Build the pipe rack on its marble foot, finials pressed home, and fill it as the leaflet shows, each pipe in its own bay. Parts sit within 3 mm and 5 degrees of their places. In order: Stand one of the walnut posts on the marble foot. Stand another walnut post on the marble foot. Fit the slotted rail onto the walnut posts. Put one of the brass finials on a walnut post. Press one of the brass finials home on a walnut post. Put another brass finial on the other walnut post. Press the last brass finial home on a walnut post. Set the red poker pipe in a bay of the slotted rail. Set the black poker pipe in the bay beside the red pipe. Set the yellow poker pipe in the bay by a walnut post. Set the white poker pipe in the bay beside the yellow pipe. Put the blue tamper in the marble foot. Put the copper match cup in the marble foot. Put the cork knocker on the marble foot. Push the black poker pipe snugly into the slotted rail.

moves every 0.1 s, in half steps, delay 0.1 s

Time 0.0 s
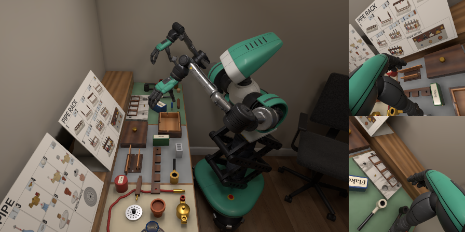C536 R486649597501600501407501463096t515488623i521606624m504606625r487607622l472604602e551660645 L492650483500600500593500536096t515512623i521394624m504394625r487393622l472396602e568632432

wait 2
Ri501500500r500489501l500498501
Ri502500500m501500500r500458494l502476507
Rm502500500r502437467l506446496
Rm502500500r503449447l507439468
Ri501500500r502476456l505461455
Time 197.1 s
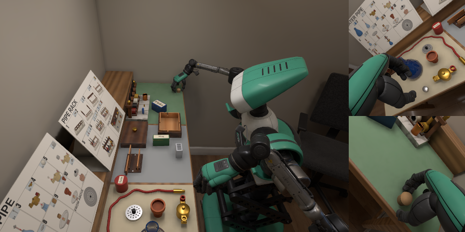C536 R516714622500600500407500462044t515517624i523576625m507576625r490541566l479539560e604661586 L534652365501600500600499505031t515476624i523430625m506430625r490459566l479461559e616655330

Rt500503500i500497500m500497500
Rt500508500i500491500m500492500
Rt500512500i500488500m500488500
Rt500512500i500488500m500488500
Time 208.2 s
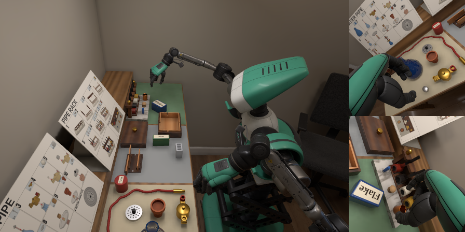C536 R477676569480597517430498429027t515519624i515577625m506543574r490540566l479539560e581655584 L534652365501600500600499505031t515476624i523430625m506430625r490459566l479461559e616654330

R484516487519474519500t500508500i500488500
R484516487519474521500t500508500i500490500
R486516485517474522500t501502499i501496499
R487518487515474523500t500499500i500498500
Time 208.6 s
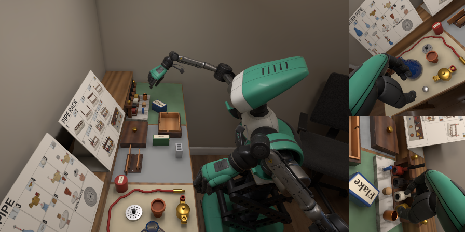C536 R474680566463590523444499417014t515526624i515567625m506543574r490540566l479539560e583656584 L534652365501600500600499505031t515476624i523430625m506430625r490459566l479461559e616654330

R485516488515474523500t500499500
R485518488515474523500t500506499i500494499m500501499r500500499l500500499
R485516488514474525500t500501500i500498500m500501500r499500500l500499500
R485518488512474526500t500502500i500498500r499500500
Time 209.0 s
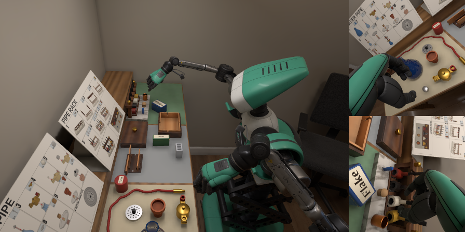C536 R470682564447581524459499409011t515528624i515564625m506544573r490540566l479539559e585657585 L534652365501600500600499505031t515476624i523430625m506430625r490459566l479461559e616654330

R483518489510474527500t501505499i501495499m500500499r500500499l500500499
R485518491507474526500t501500500i500499500m500500501r501500500l500501500
R485518491507474526500t500505499i500495499m500500499r501500499l500500499
R485518491507474526500t499498501i499504501m500500501r500500501l500500501
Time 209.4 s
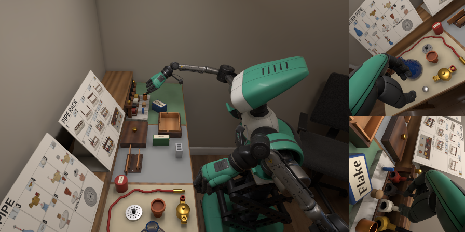C536 R467686561429569516476499403008t516530624i516562625m506544573r490540565l478539559e587658585 L534652365501600500600499505031t515476624i523430625m506430625r490459566l479461559e616654330

R485518491506472527500
R483518492504472528500
R482518490504474528500
R482520490504474528500
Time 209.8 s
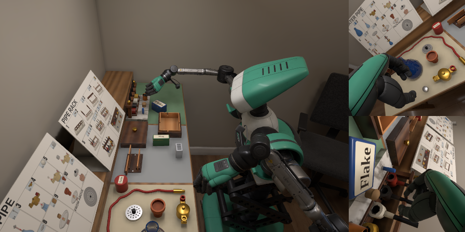C536 R463689559416554504495498400011t515528624i515565625m506544574r490540566l478539560e586659585 L534652365501600500600499505031t515476624i523430625m506430625r490459566l479461559e616654330

R483520492501474528500
R483518492501474528500
R486514493501478523500
R488508493500486519500
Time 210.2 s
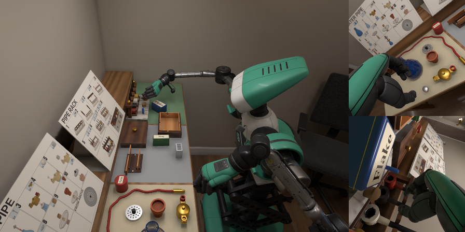C536 R459692557408538488512499401011t515528624i515565625m506544574r490540566l478539560e581660584 L534652365501600500600499505031t515476624i523430625m506430625r490459566l479461559e616654330

R493504497500492512500
hold
hold
hold
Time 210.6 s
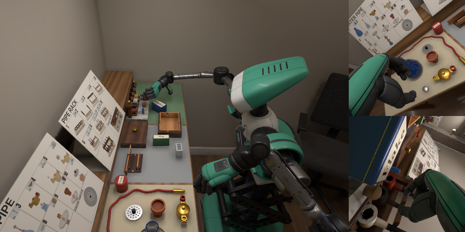C536 R458693556407534485516500401011t515528624i515565625m506544574r490540566l478539560e580661584 L534652365501600500600499505031t515476624i523430625m506430625r490459566l479461559e616654330

R497502499
R492506498499500498500
R482512495497500499500
R474518493496500501500
R471520492496500501500
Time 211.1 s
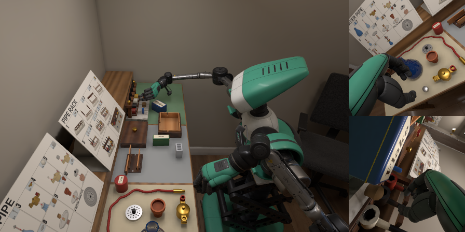C536 R455695555407534484516498401011t515528624i515565625m506544574r490540566l478539560e576662583 L534652365501600500600499505031t515476624i523430625m506430625r490459566l479461559e616654330

R470520494494500499500
R471518492
R471518492497500499500
R475514495497502499500
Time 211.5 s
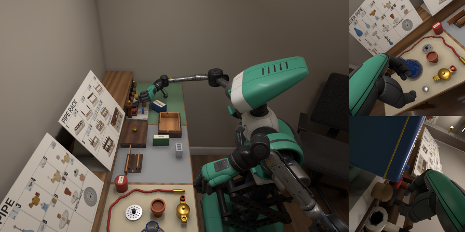C536 R449699554407534483516495401011t515528624i515565625m506544574r490540566l478539560e570664580 L534652365501600500600499505031t515476624i523430625m506430625r490459566l479461559e616654330

R478512495
R481508496
R483506497
R484504498
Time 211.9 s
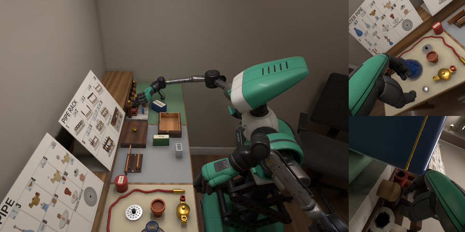C536 R445701553407534484515494401011t515528624i515565625m506544574r490540566l478539560e565665578 L534652365501600500600499505031t515476624i523430625m506430625r490459566l479461559e616654330

R484504498
R487502499
R493502497
R497500499
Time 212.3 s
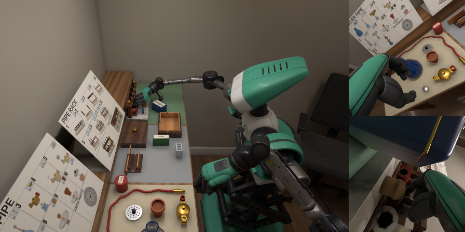C536 R443702552407534484515494401011t515528624i515565625m506544574r490540566l478539560e563666576 L534652365501600500600499505031t515476624i523430625m506430625r490459566l479461559e616654330

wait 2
Rt500503500i500497500
Rt500506500i500495500
hold
Rt500505500i501495500
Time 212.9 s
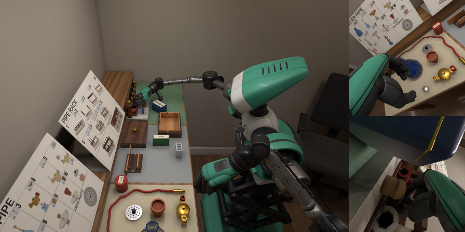C536 R442702552407534484515494401006t515532624i515562626m506544574r490540566l478539560e562666576 L534652365501600500600499505031t515476624i523430625m506430625r490459566l479461559e616654330

Rt500502499i500497499
Rt501507498i501492498m500500499r500500499l501500499
Rt501512496i502487496m500500497r500500497l501500497
Rt501514495i502486495
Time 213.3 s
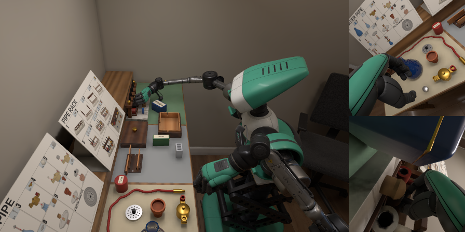C536 R442702552407534484515494401004t515533624i515560626m506544573r490540566l479539559e563666576 L534652365501600500600499505031t515476624i523430625m506430625r490459566l479461559e616654330

Rt501515495i502486495m500500497r500500497l501500497
Rm500500497r500500497l501500498
Rm500500497l501500498
Rt502514496m500500497r500500497l500500498
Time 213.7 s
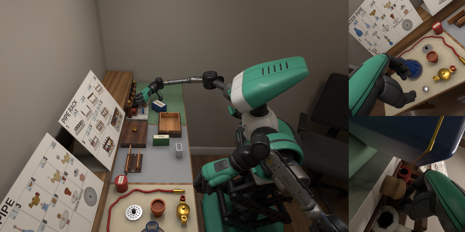C536 R442702552407534484515494401003t515534624i516559625m507544568r490540561l479539555e563666576 L534652365501600500600499505031t515476624i523430625m506430625r490459566l479461559e616654330

hold
Rm500500497r500501497l500500498
Rt501507498i501493498m500500499r500500499l500500499
Rt500500499i500499500m500500501r500500501l500500501
Rt500499500i500501500
Rt500499500i500502500
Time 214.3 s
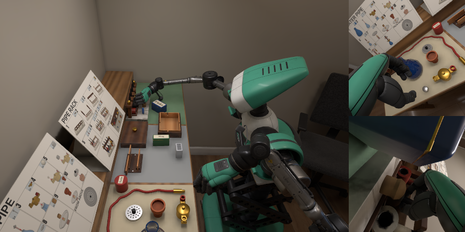C536 R442702552407534484515494401005t515532624i515561626m507544568r490540560l479539554e563666576 L534652365501600500600499505031t515476624i523430625m506430625r490459566l479461559e616654330

Rt500498500i500502500
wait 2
Ri499501500m500500502r500500502l501500502
R504498499m500499504r500501503l500500502
R513496501r500501503
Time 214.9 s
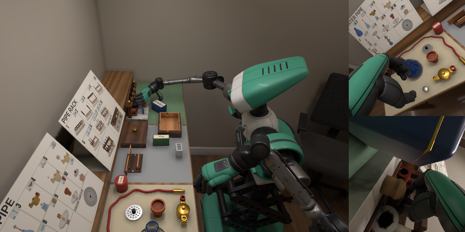C536 R442702552407534484515494401008t515530624i515563626m507544569r490540561l479539556e563666576 L534652365501600500600499505031t515476624i523430625m506430625r490459566l479461559e616654330

R525488505m499499503r500500503l500500502
R539480508m499500502
R549472509m500500502r500500502l500500502
R553466508l500500502
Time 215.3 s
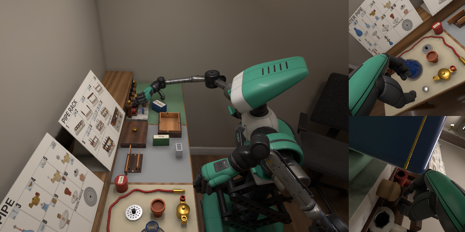C536 R448699553407534484515495401008t515530624i515563626m506543573r491540565l479539558e570664580 L534652365501600500600499505031t515476624i523430625m506430625r490459566l479461559e616654330

R553458508
R552452507
R554442506
R554434503
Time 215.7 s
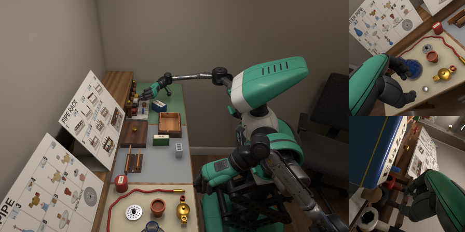C536 R459691555407534484515495401008t515530624i515563626m507543574r490541566l478539560e582661584 L534652365501600500600499505031t515476624i523430625m506430625r490459566l479461559e616654330

R554428503
R553430501
R546440501
R532458501
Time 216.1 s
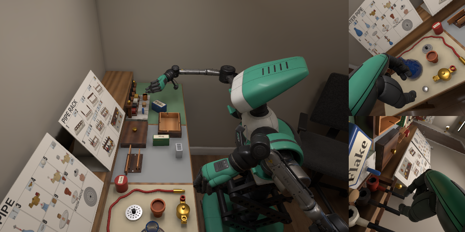C536 R469677556407534484515495401008t515530624i515563626m507543574r490541566l478539560e593658586 L534652365501600500600499505031t515476624i523430625m506430625r490459566l479461559e616654330

R517476501
hold
hold
R500500500
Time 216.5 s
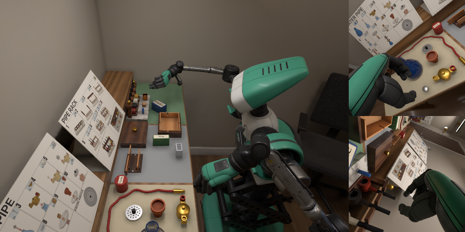C536 R472672556407534484515495401008t515530624i515563626m507543574r490541566l478539560e595658586 L534652365501600500600499505031t515476624i523430625m506430625r490459566l479461559e616654330

hold
hold
hold
hold
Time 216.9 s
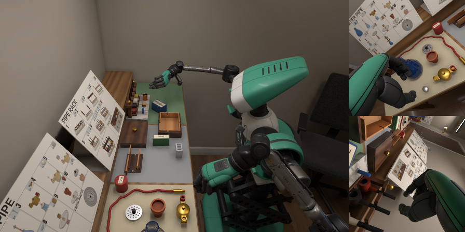C536 R472672556407534484515495401008t515530624i515563626m507543574r490541566l478539560e595658586 L534652365501600500600499505031t515476624i523430625m506430625r490459566l479461559e616654330

hold
hold
hold
hold
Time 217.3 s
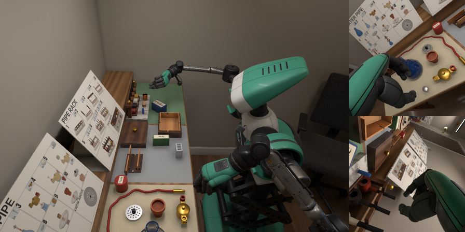C536 R472673556407534484515495401008t515530624i515563626m507543574r490541566l478539560e595658586 L534652365501600500600499505031t515476624i523430625m506430625r490459566l479461559e616654330

done
